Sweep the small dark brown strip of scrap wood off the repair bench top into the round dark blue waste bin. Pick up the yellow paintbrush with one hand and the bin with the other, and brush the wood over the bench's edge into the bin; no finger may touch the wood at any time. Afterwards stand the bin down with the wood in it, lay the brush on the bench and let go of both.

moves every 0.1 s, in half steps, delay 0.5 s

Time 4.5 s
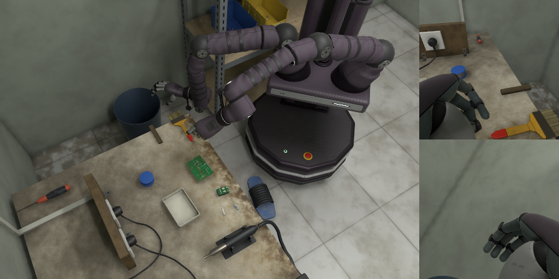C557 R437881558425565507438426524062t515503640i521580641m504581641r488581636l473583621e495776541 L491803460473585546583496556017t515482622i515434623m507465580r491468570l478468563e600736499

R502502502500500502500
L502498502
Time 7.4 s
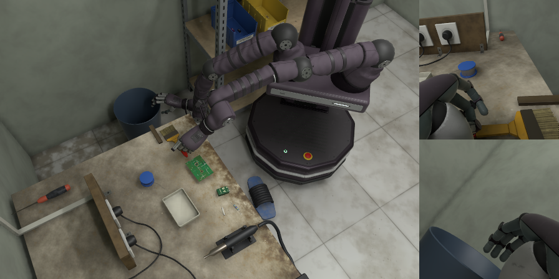C557 R430917569422562511439422509062t515503640i521580641m504581641r488581636l473583621e508817549 L474821452460587530564504576028t515489622i515427623m507465580r491468570l478468563e593765500

hold
hold
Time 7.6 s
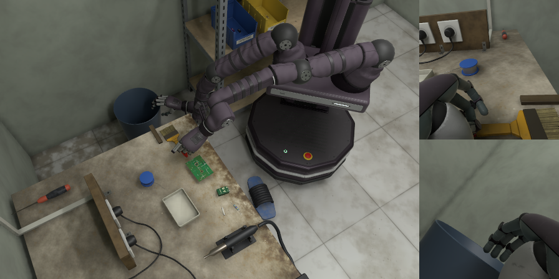C557 R430922569422562512439422509062t515503640i521580641m504581641r488581636l473583621e512822550 L474823451459587529563504577028t515489622i515427623m507465580r491468570l478468563e593768500

hold
Rt500505500i500495500m500494500r500495500l500495500 L508504509500500498500t499495500i500504500
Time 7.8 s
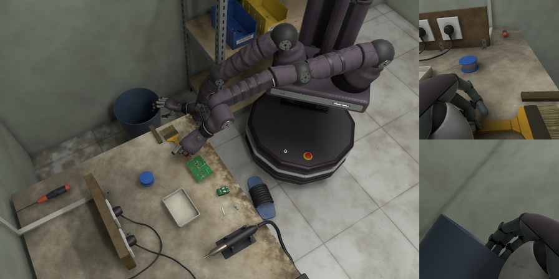C557 R430926569422562511439422509062t515503640i521580641m504581641r488581636l473583621e516828550 L474826451459587529563504577028t515489622i515427623m507465580r491468570l478468563e593770499

L513504512499502494500
Ri500494500m500494500r500495500l500495500 L518504517498502492500t499494500i500505500
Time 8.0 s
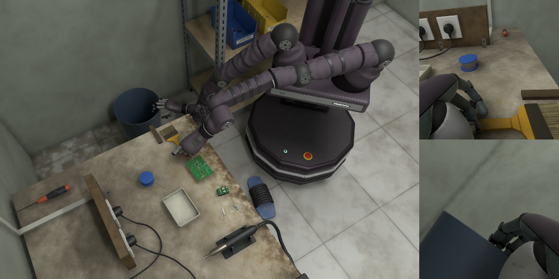C557 R430928569422562512439422509062t515503640i521580641m504581641r488581636l473583621e518830550 L474826451459587529563504577028t515489622i515427623m507465580r491468570l478468563e593772499

Rt500502500i500494500m500494500r500495500l500495500 L520502516498502490500i500505500
Ri500494500m500494500r500495500l500495500 L520500516498502490500t499498500i500505500
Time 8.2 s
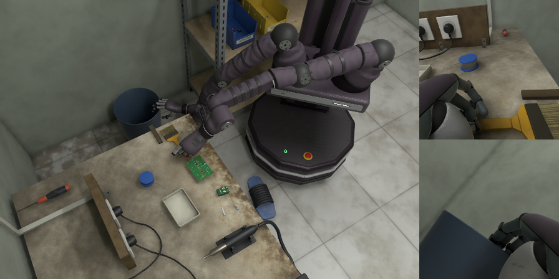C557 R430928569422562512439422509062t515503640i521580641m504581641r488581636l473583621e519830550 L474826451459587529563504577028t516489622i515427623m507465580r491468570l478468563e593772499

Rt500502500i500494500m500494500r500495500l500495500 L517500515498502490500i501505500
Rt500503500i500494500m500494500r500495500l500495500 L513500512499502494500i501505500
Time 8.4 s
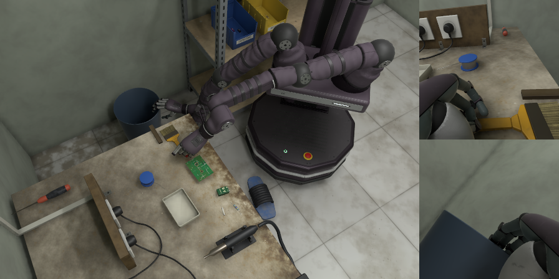C557 R430928569422562512439422509057t515506640i521578641m504577641r488578636l473580621e519830550 L474826451459587529563504577025t516487622i515430623m507465580r491468570l478468563e593771499

Rt500504500i500494500m500494500r500495500l499500500 Lt500499500i501505500
Rt500504500i500494500m500494500r500495500l500501500 Lt500497500i500505500
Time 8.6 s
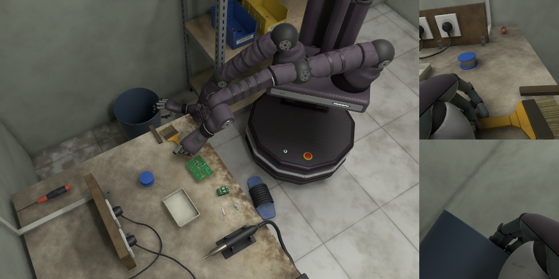C557 R430928569422562512439422509051t515508640i521574641m504574641r488576636l473578621e519830550 L475827452462588529564503577018t516482622i515432623m507465580r491468570l478468563e593769501

Rt500505500i500494500m500494500r500495500 Lt500496500i500505500
Rt500505500i500494500m500494500r500495500 Lt500496500i500505500
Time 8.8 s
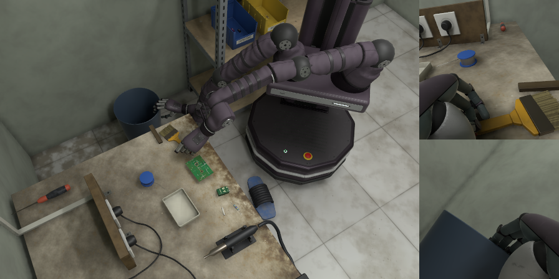C557 R430928569422562512439422509046t515509640i521570641m504570641r488572636l473574621e519830550 L477827453464589529564501577015t516480621i515436623m507465580r491468570l478468563e592766503

Rt500505500i500494500m500494500r500495500 Lt500496500i501505500
Rt500505500i500494500m500494500r500495500 Lt500497500i500505500
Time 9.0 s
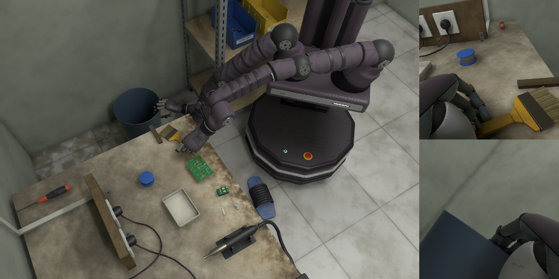C557 R429928569422562511439422509040t515511640i521566641m504566641r488569636l473572621e519830550 L477827454466590528565500576013t516480621i516439623m507465580r491468570l478468563e592764504

Rt500505500i500499499m500494499r500495500 Lt500499500i501503499
Rt500505500m500494499r500495500 L502500502t500493498i501508495m500500497r500499497l500500497
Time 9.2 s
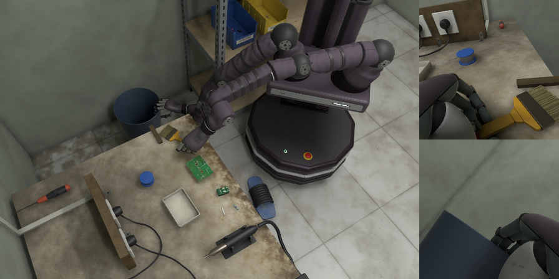C557 R430928569422562511439422509033t515514640i521562641m504562641r488565636l472574621e519830550 L478827454466590528565500576010t516478621i516442623m507465580r491468570l478468563e592764504

Rt499505500i500501499m500495500r500495500 Lt501487495i503513491m500500496r500500496
Rt499505500m500495500r500495500 Lt501486495i503515491m500500496r500500496l500500497
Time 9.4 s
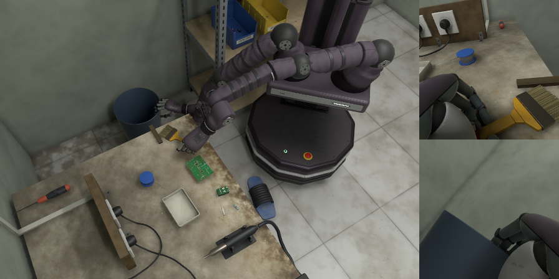C557 R430928569422562511439422509026t515517640i521558641m504558641r488562636l473574621e519830550 L478827454466590528565500576006t516475621i516444623m507465580r491468570l478468563e592764504

Rt500504499i500498499m500500499r500493500 Lt501484494i503517490m500500496r500499496l500499497
Rt501513496i499492497m500498498l500499500 Lm500500496r500499496l500499497
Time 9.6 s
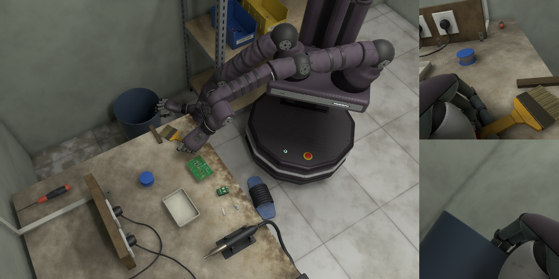C557 R429928569422562511439422509020t515520640i521556642m504554641r488559636l473574621e519830550 L478827454466590528565500576005t516475622i516445624m507465580r491468570l478468563e592764504

Rt502523493i499487495m500496497r500496498 Lm500500496r500499497l500499497
Rt502525492i499487495m500494497r500495497l500498500 Lm500500496r500499497l500499497
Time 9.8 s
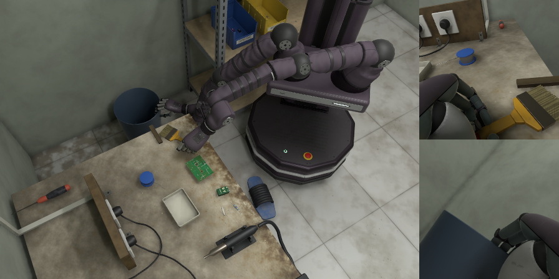C557 R430928569423562511439422509016t516523640i521557641m504550640r488556636l473574621e519830550 L478827454466590528565500576004t516474621i517446623m507465578r491468568l478468561e592764504

Rt502525492m500494497
Ri499490497m501494497r501496498 Li498517489m500499496r500499497l500499497
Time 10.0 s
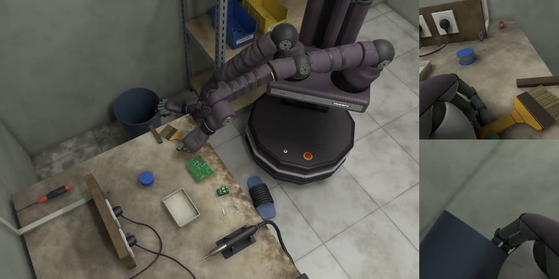C557 R430928569423562511438422509014t515524640i521558640m504548641r488553636l473574621e519830550 L478827454466590528565500576003t517473621i517445623m507465575r491468566l478468559e592764504

Rt502518495i499494499m501496498r501497499
Rt502517495 Lt503486495m500499498r500499498l500499498
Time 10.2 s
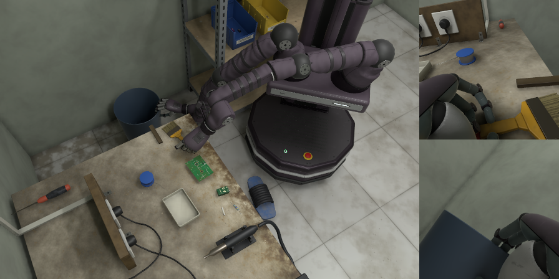C557 R430928569423562511438422509010t515526639i521555639m504548640r488551637l472574621e518830550 L478827454466590528565500576002t517472621i522446623m507465572r491467563l478467557e592764504

Rr500498499 Lt503486494m500498499r499498499l499499499
Rl500498500
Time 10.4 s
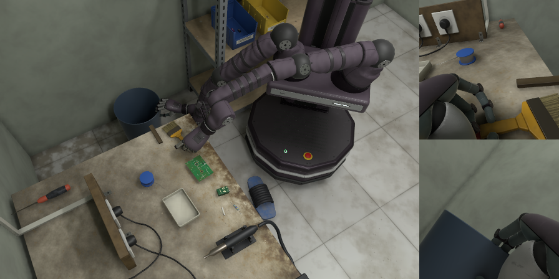C557 R430928569423563511438422509009t515527639i521553638m504547639r487550636l472573621e518830550 L478827454466590528565500576002t517472621i523446623m507465570r491466561l478467555e592764504

R502496500 L504500501
R499482496501500504500t502518495i500492497r500497499 L504494501
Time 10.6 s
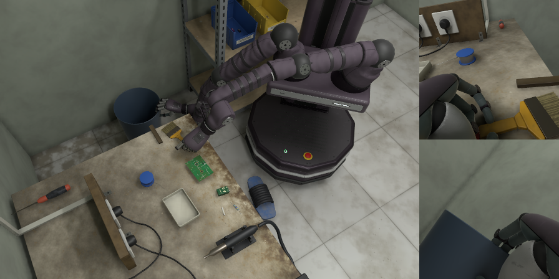C557 R430928569424563511437423510008t515527639i521553639m504547639r488550636l472573621e518829550 L477827454466590528565500576003t515472621i517445624m507464568r491466559l478466554e592764504

R496466491501498504500t502521494i500490497m500495498 L506488501
R494440481501496504500t501517495i500493498m500496498 L506478499
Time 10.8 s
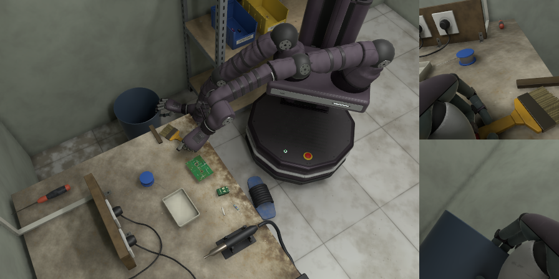C557 R430928569423563511437423509009t515527639i520554639m505547639r488549636l472572621e518829550 L477827454466590528565500576003t516472622i516445624m507464567r491465558l478465552e592764504

R492416473501494506500t502520494i499493498r501497499l501498499 L508468498t501487495i503516491m500500499r500500499l500499500
R504398460501486504500t502523493i499492497m500496498r501497498 L508462498t501492497i502512494l500499499
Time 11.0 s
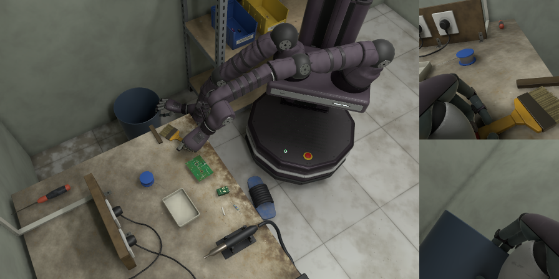C557 R430928569423563511437423509009t515527639i520554639m505547639r488550636l472572621e518829550 L477827454466590528565500576004t516473622i516445623m507462566r490464558l477465552e592764504

R516392452501478504500t502526492i499490496m500495497r501496498 L510460498t500494497i502509495
R529386443501472504500r500497498l500499500 L510460498
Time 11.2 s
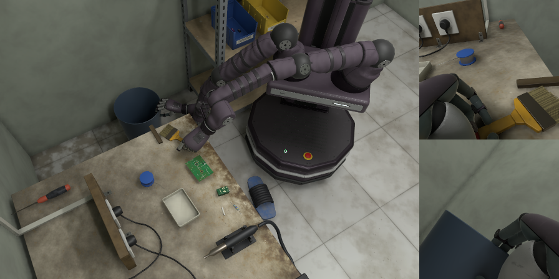C557 R430928569424564511437423509008t515527639i521553639m505547639r487549636l472571621e517829550 L478827454466590528565500576004t517473622i516445623m507462566r490464558l477465552e592764504

R536384439501470504500 L509460496
R540382436501468504500i499492497 L509460492t500494498l500500501
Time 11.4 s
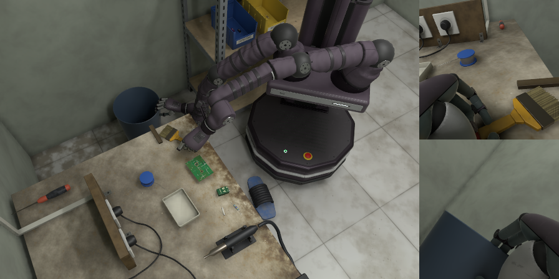C557 R429924568424564511437423509008t515527639i521553639m504546640r487549636l472571621e514825549 L478825454466590528565500576004t517473622i516445623m507462566r490464558l477465552e592762504

R541382434501468504500e475400458 L508462488
R541382434501468504500 L507466484496500501500e502500498
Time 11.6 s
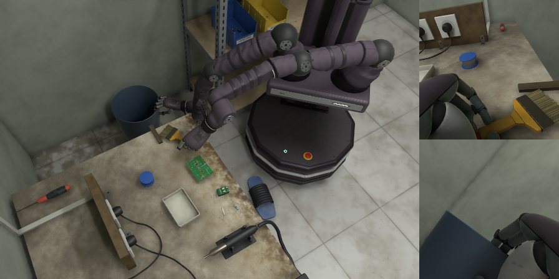C557 R429916564423564508436423506008t516527639i521553639m504546640r488548636l473570620e508816547 L478823454466590528565500576004t517473622i516445624m507462565r490464557l477464552e592760504

R541384432498468502500 L506470480492498502500
R541384432498468502500 L503476475487498505500
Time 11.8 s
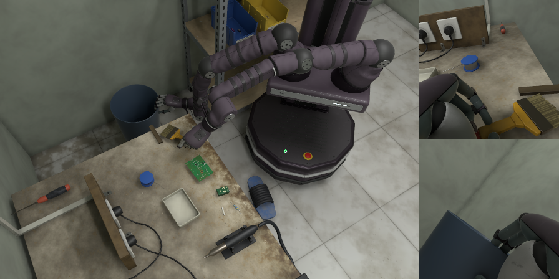C557 R432908559423564502436423501006t516528639i521552639m504546640r488548636l472569620e503807544 L479820453466590528565500576004t517473622i517445624m507462565r490464557l477464551e592758505

R541384432498468502500 L501478467483496506500
R543384432499468504500 L501480457479496507500
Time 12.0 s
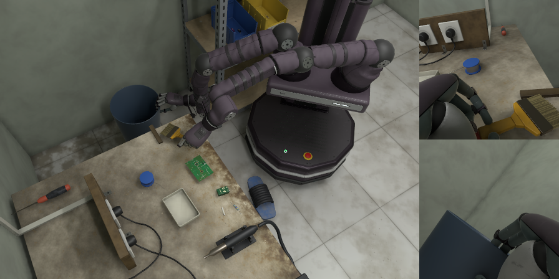C557 R435899554424565496436424495006t516528639i520552638m504546640r488548636l472569620e500798540 L479817453466590528565500576004t517473622i517445624m507462565r490464557l477464552e593756505

R541384432499468504500 L500484451479496507500
R540386430499466504500 L499486449479496507500
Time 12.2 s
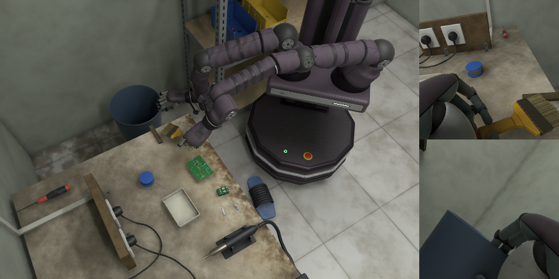C557 R438890548425565489436424490006t516528639i520552638m504546640r488548636l472569620e498789536 L480814451466590528565501576004t517473622i517445624m507462565r490464557l477464552e593754504

R538390430498466502500 L497486449479496507500
R535404433498470502500 L498486453479496507500
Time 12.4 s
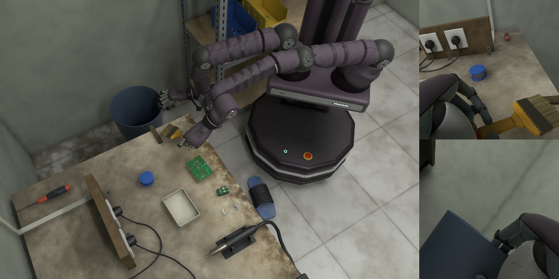C557 R442881542427566483436425484006t516528639i520552638m504546640r488548636l472569620e497780533 L480812449465590524564504577004t517473622i517445624m507462565r490464557l477464552e593755505

R531418436498476502500 L499488457479496507500
R527434437497480505500 L500488461483496506500
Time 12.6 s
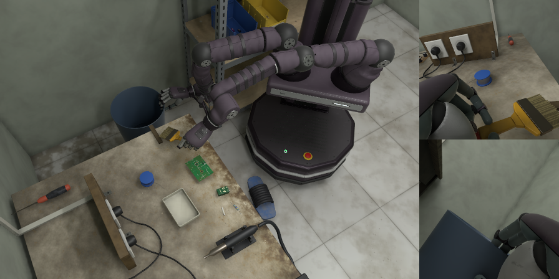C557 R445872536429566477437425479006t516528639i520552638m504546640r488548636l472569620e498772529 L479811445464591519563510577004t517473622i517445624m507462565r490464557l477464552e593754505

R525446437497484505500i500493498r501496498l500499500 L502490469487496505500
R522458442497486505500 L501492475489498504500
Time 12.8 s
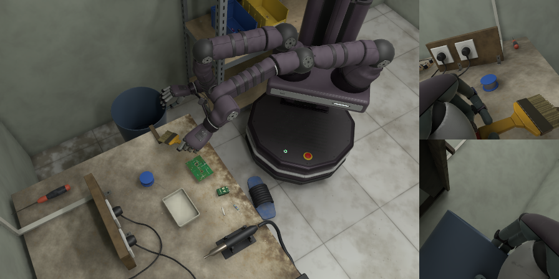C557 R449863530431566470439425473006t516528639i520552638m504546640r488548636l472569620e499764525 L479810440462592513562515577004t517473622i517445624m507462565r490464557l477464552e593756504

R518466451499488504500 L501494484
R514478468
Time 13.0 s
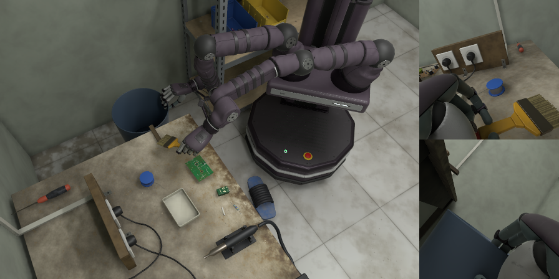C557 R452856525435567465441426468006t516528639i520552638m504546640r488548636l472569620e501756522 L478809436460592507561520576004t517473622i517445624m507462565r490464557l477464552e593758503

hold
R503492495497498505500
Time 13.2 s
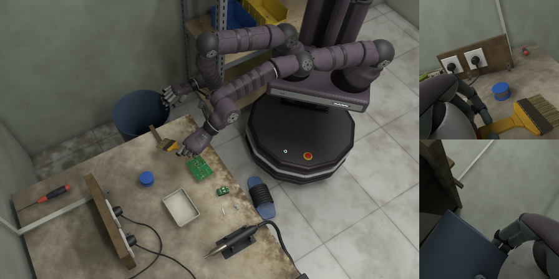C557 R454851520437567461443426465006t516528639i520552638m504546640r488548636l472569620e503750520 L478808433459591502560525576004t517473622i517445624m507462565r490464557l477464552e593759502

hold
R502494502495500507500
